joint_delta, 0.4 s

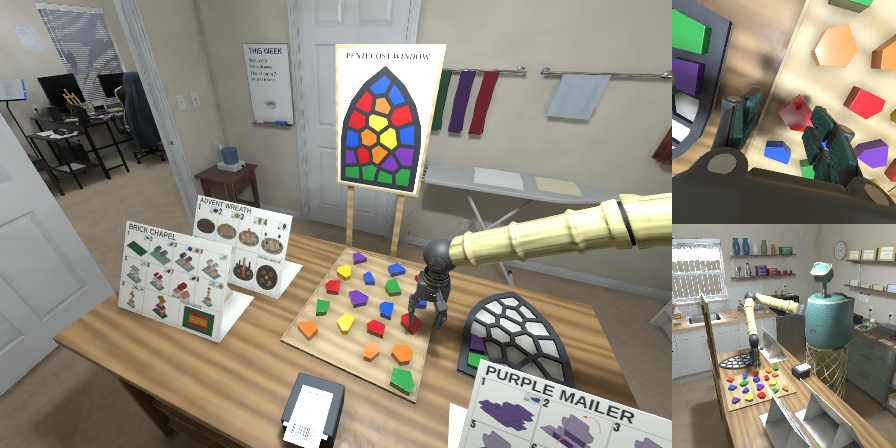R joints 118 45 38 114 -83 -55 -104, 667 -266 954, 0 -1 -100, 32 95 -1, 65. Torso joints 758. Base. Head 0 33. Camera 139 -1 1626, 83 0 -55, 0 -100 0

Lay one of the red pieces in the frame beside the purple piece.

R457394545472518521577500 B500500500 E501500
